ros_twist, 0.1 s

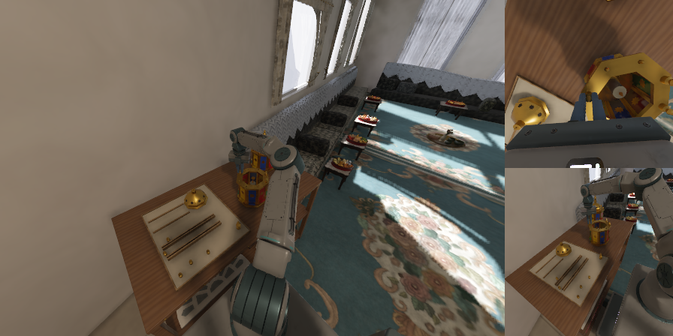R 589 -346 186, -1 -1 -100, -79 -61 1, 11. Base. Camera -13 121 796, 58 -54 -61, -68 -74 1

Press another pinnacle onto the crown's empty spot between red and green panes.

twist: {linear: {x: 0.012, y: -0.001, z: 0.020}, angular: {x: 0.00, y: 0.00, z: 0.00}}
gripper: {position: 0.030}
cmd_vel: {linear: {x: 0.000, y: 0.000}, angular: {z: 0.00}}
